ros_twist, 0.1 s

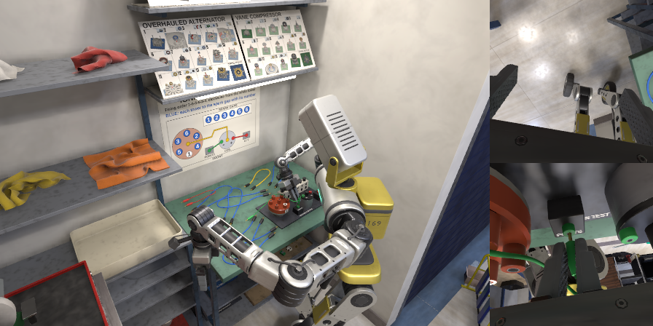R 141 -328 81, -41 40 -82, -70 -72 0, 10. L 495 278 270, 0 0 -100, 0 -100 0, 110. Base. Camera 342 911 1043, 4 -86 -52, -100 -5 -1

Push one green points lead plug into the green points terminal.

right_twist: {linear: {x: -0.002, y: -0.005, z: -0.022}, angular: {x: -0.02, y: -0.02, z: 0.00}}
right_gripper: {position: 0.000}
left_twist: {linear: {x: 0.000, y: 0.000, z: 0.000}, angular: {x: 0.00, y: 0.00, z: 0.00}}
left_gripper: {position: 0.110}
cmd_vel: {linear: {x: 0.000, y: 0.000}, angular: {z: 0.00}}
